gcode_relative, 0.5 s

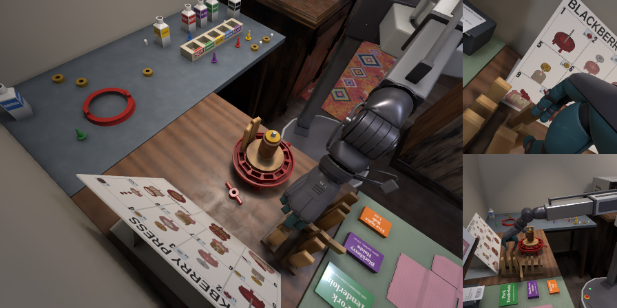R 818 -299 150, 0 1 -100, 89 -45 0, 28, tips 15 26 122, 24 69 123, 7 69 123, -8 31 78, -18 32 70. Base. Camera 1023 -443 641, -53 -9 -85, -33 94 10

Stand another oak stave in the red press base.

G91 G1 X0.3 Y-0.1 Z-21.3 A0.0 B0.0 C0.0 S17.9
M100 (thumb) -0.1 4.1 0.0
M100 (index) 0.0 -6.1 0.0
M100 (middle) 0.0 -5.1 0.0
